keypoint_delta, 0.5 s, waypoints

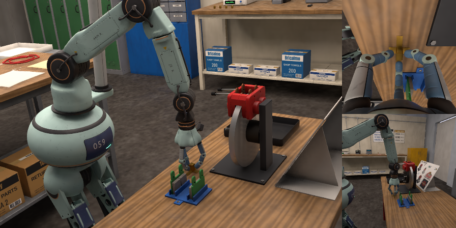R 1 721 1334, 0 100 -1, 44 -1 -90, 25, tips 0 -22 147, 19 11 147, -16 9 145. Base. Camera 749, -3 36 93, 100 10 0

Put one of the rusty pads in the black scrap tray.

R500488500499500504503500496t500501499i500499499m497502501 B500500500
